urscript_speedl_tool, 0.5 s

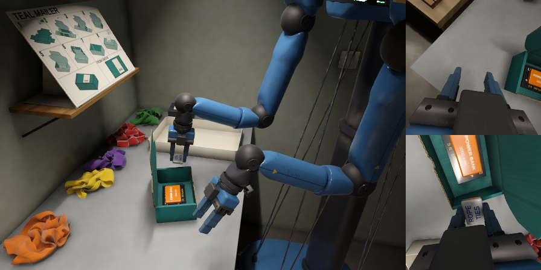R -89 610 924, -14 99 -3, -99 -14 -4, 39. L 3 595 581, -55 82 -17, -29 0 96, 50. Base. Camera 1548, 0 48 87, 100 -1 0

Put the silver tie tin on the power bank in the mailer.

speedl(in_tool([0.196, 0.012, 0.035, 0.18, -0.05, -0.14]), a=5) # right
rq_move(162) # right
speedl(in_tool([0.000, 0.000, 0.000, 0.00, 0.00, 0.00]), a=5) # left
rq_move(119) # left
set_base([0.000, 0.000, 0.000])
